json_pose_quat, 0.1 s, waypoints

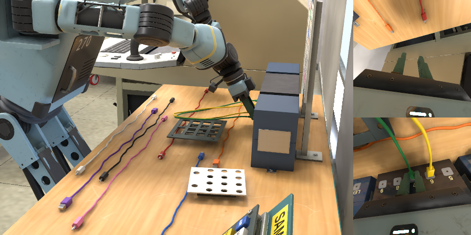R 644 28 51, 50 1 -87, -2 100 1, 15. L 447 414 177, 29 42 -86, -82 57 0, 32. Base. Camera 755 -1400 528, -23 92 -33, 97 25 0
{"right": {"position": [0.644, 0.028, 0.051], "rotation": [0.259, -0.007, 0.966, 0.006], "gripper": 0.015}, "left": {"position": [0.447, 0.414, 0.177], "rotation": [0.234, -0.446, 0.855, 0.122], "gripper": 0.032}, "base": [0.000, 0.000, 0.000]}

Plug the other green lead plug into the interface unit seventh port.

{"right": {"position": [0.643, 0.028, 0.050], "rotation": [0.258, -0.007, 0.966, 0.006], "gripper": 0.026}, "left": {"position": [0.448, 0.413, 0.176], "rotation": [0.233, -0.443, 0.857, 0.120]}, "base": [-0.001, 0.000, 0.000]}
